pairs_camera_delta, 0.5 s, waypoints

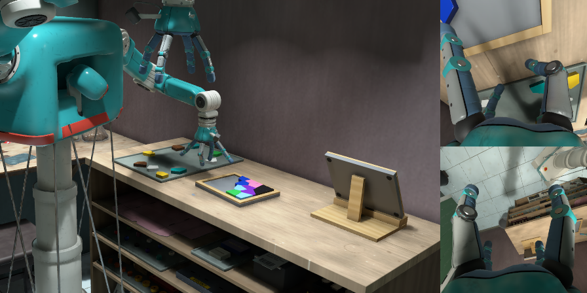R -85 -143 1084, -5 96 28, 36 -25 90, 126, tips 0 -73 123, 72 0 123, 0 72 123, -72 0 123. L -49 48 1975, -4 96 28, -36 25 -90, 53, tips 0 33 123, 95 0 110, 0 -33 123, -94 0 110. Base. Camera 676, 5 -96 -28

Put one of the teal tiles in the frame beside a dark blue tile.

R: position x=+0 y=-1 z=+0 rotation rx=+0.0 ry=+0.0 rz=-0.1 | L: position x=-100 y=+7 z=+43 rotation rx=+1.3 ry=-23.2 rz=-4.9 grip=+1 thumb thumb_x=+0 thumb_y=+0 thumb_z=+0 index index_x=+1 index_y=+0 index_z=-1 middle middle_x=+0 middle_y=+0 middle_z=+0 ring ring_x=-2 ring_y=+0 ring_z=-2 | base forward=+0 left=+0 turn_left=+0.0
